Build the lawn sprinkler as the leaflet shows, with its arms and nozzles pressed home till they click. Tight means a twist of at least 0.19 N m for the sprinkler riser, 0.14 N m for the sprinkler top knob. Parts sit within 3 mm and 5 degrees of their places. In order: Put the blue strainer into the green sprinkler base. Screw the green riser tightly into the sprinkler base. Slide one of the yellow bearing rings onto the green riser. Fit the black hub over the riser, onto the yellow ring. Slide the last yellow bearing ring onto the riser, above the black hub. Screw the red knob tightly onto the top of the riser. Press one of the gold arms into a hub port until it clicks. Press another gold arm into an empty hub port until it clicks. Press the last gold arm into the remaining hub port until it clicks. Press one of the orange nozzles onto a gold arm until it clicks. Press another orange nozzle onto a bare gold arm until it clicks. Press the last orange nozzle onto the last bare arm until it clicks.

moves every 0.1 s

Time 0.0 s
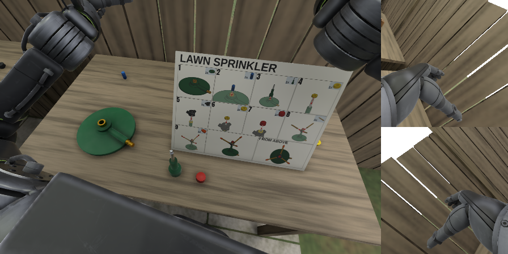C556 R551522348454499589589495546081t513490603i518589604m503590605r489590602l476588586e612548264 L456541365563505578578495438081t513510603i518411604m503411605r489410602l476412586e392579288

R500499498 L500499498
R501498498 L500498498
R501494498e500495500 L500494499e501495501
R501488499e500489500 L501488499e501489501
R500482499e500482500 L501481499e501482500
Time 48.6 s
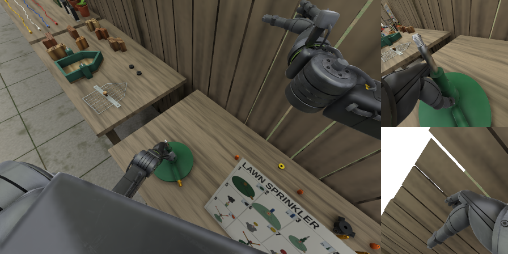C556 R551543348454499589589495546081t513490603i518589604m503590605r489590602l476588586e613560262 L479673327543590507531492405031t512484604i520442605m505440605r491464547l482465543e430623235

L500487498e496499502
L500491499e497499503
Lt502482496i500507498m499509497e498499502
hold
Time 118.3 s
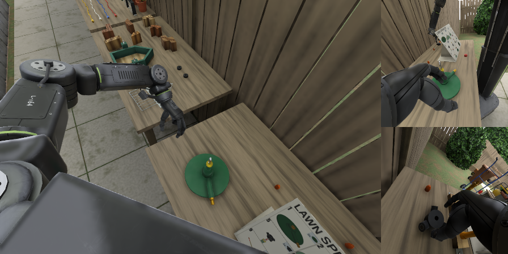C556 R663681206508600501506500400039t513504604i513575605m505536562r492534556l482533550e623576204 L482637333479586453408500540053t513494605i520428605m505428605r492466555l482467550e422568320

R499517499t500504500
R500510499500499499500t500504500i500494500
R500504499t500504500i500495500
Ri500495500
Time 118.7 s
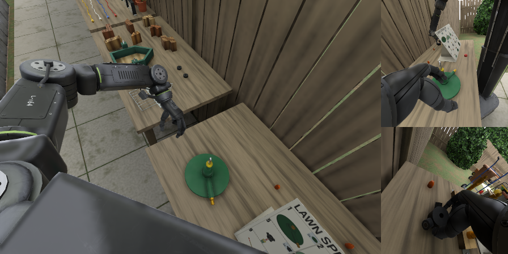C556 R663686206509600501507500400031t513509604i513568605m505536562r492534556l482533550e622581206 L482637333479586453408500540053t513494605i520428605m505428605r492466555l482467550e422568319

R499499499500499500500t500504500i500495500
Rt500504500i500495500
Rt500504500i500495500
Rt500501500i500499500
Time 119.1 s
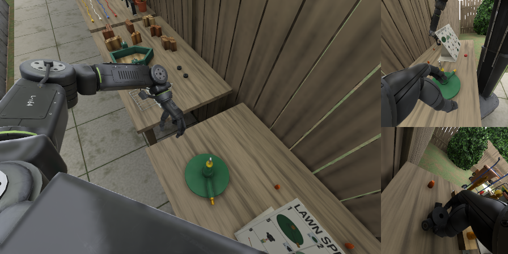C556 R663686206508600501507500400025t513512605i512563605m505536562r492534556l482533550e622581206 L482637333479586453408500540053t513494605i520428605m505428605r492466555l482467550e422568319

R499498500t500506499i501494499m500500499r500500499
R499491501t500511499i501489498m500500497r500500497l500500498
R498483503499498500500t501514498i502487497
R495479515497491501500m500500497l501500498
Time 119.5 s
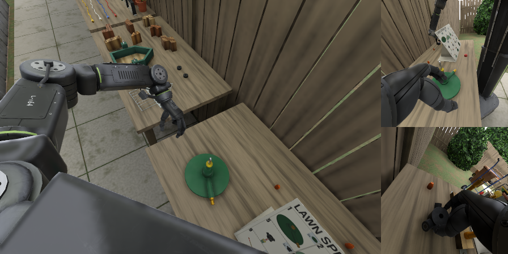C556 R663683206508600500509499400024t513513604i513562605m505536560r492534553l482533548e622579205 L481637333479586453408500540053t513494605i520428605m505428605r492466555l482467550e422568319

R492479529496482503500t501515498i501486497m500500497r500500498l501501498
R486480547495471506500r500500498
R480480560495464509500m500500497r500500498l500500498e505491511
R474481566497460512500
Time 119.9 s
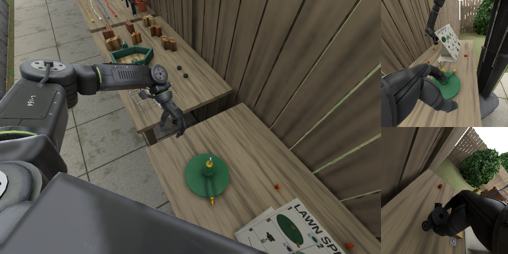C556 R658676223501600496543496410023t513513605i512562605m505536556r492534551l482534546e624574206 L482637333479586453408500540053t513494605i520428605m505428605r492466555l482467550e422568320

R470482567501461516500m500500497r500500498l500500498
R465485564507463521500
R460488561511466526500
R456490558515469529500m500501499r500501498l500501499
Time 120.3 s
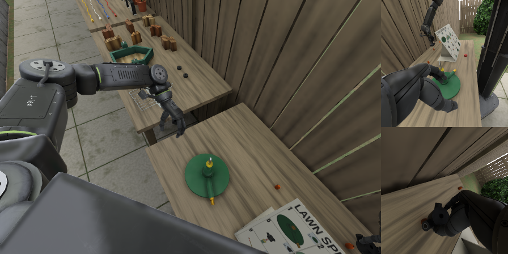C556 R645671246477597499576517437023t513513605i512562605m505536554r492534549l482534544e625571208 L481637333479586453408500540053t513494605i520428605m505428605r492466555l482467550e422568319

R452490556516471531500
R449489554514471530500
R446487552511471527500
R443483550507470523500e499507522
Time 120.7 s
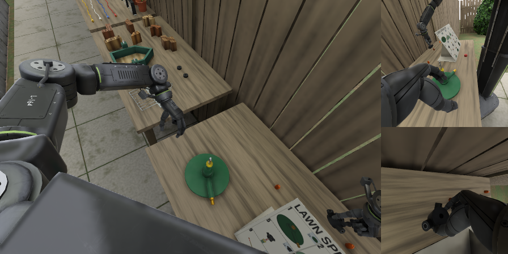C556 R626667264446584498580551470024t513513605i512562605m505537553r492535548l482535544e626571211 L481637333479586453408500540053t513494605i520428605m505428605r492466555l482467550e422568319

R440480547504469518500e498508527
R439477545503468512500e497509530
R437477543504468507500e496509532
R437477543508469502500
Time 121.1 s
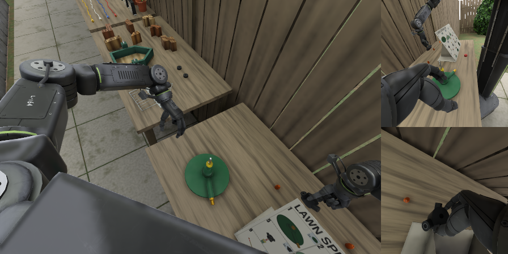C556 R605659280439576478578563504024t513513605i512562605m505537553r492535548l482535544e625574220 L481637333479586453408500540053t513494605i520428605m505428605r492466555l482467550e422568319

R437479543512471498500
R437480543518474494500
R436481542522476492500
R434481539525477492500
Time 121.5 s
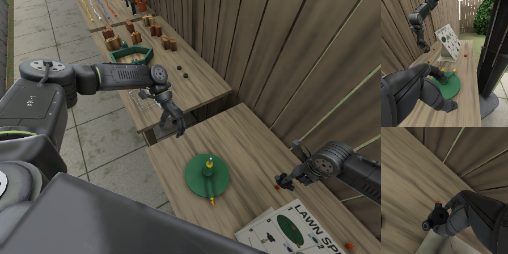C556 R584653295453585477575552541024t513514605i512562605m505537553r492535548l482535544e622578230 L482637333479586453408500540053t513494605i520428605m505428605r492466555l482467550e422568319

R432480535525476492500
R430477529523472494500e485512531
R429475522521468494500e484509533
R428474515517463495500e483506535
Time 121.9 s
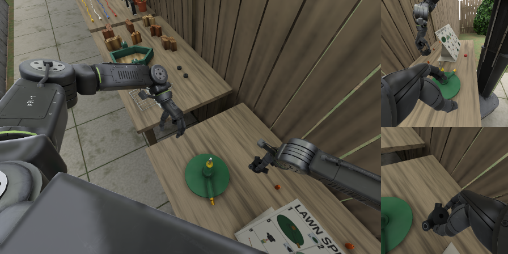C556 R560645305467593488557530576024t513513605i512562605m505537553r492535548l482535544e617582241 L482637333479586453408500540053t513494605i520428605m505428605r492466555l482467550e422568319

R426473510514459496500e481505536
R426474506512457495500e477502540
R426476504512458493500e473501543
R430479503513464491500e468501544
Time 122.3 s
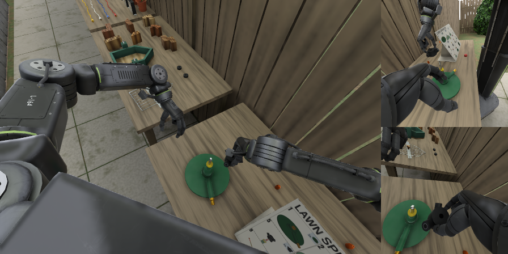C556 R534637308480597488513514598024t513513605i512562605m505537553r492535548l482535544e610583255 L482637333479586453408500540053t513494605i520428605m505428605r492466555l482467550e422568319

R437483504514471490500e465502541
R456493503512482492500
R474503501508490495500
R489507500504496498500t500514497i503486497r500501499l500500499
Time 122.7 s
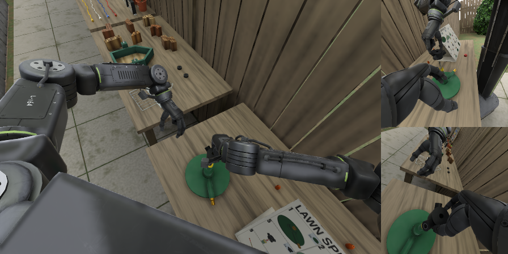C556 R520635310491600498492501600024t513513605i512562605m505537553r492535548l482535544e600585265 L482637333480586453408500540053t513494605i520428605m505428605r492466555l482467550e423568319

R496505499
R499503499
hold
R500500499501500500500
